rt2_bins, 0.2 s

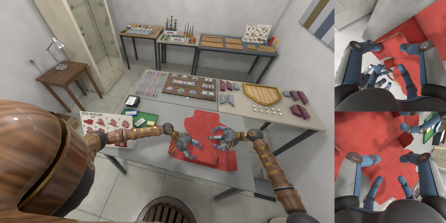R 682 -135 143, 12 64 -76, 85 32 41, 79, tips 0 -49 179, 49 0 179, 0 49 179, -50 0 179. L 547 -8 111, 5 -71 -71, -25 68 -69, 80, tips 0 50 179, 50 0 179, 0 -50 179, -50 0 179. Base. Camera 107 27 1030, 60 23 -77, 36 -93 0

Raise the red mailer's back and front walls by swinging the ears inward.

0 143 123 131 148 129 112 151 128 128 128 128 128 128 128 128 128 128 128 128 128 128 128 128 128 128 131 128 128 128 128 128 128 128 128 128 128 128 128 128 128 128
